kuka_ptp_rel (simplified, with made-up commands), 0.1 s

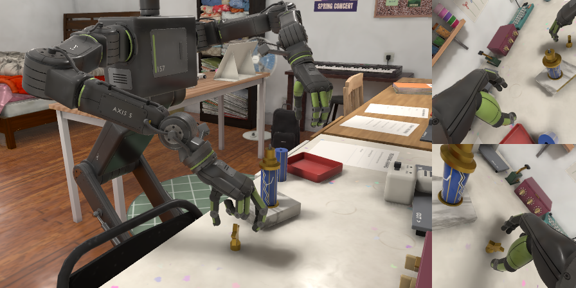R joints 81 60 -102 84 82 -31 7, 573 -336 815, 4 0 -100, 93 37 4, 67, tips 15 5 125, 23 87 126, 6 87 126, -10 40 65, -22 40 59. L joints 103 19 -106 84 -101 50 -137, 578 -11 960, -1 0 -100, -87 50 0, 58, tips 15 -10 124, 24 -83 126, 6 -83 125, -10 -40 66, -22 -39 60. Torso joints 384. Base. Camera 944 -902 1211, -56 76 -32, 81 59 -2

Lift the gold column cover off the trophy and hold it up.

R: PTP_REL {A1 1.91, A2 0.72, A3 1.21, A4 0.95, A5 1.42, A6 -3.33, A7 -0.64}
R: GRIP(66.9)
L: GRIP(57.9)
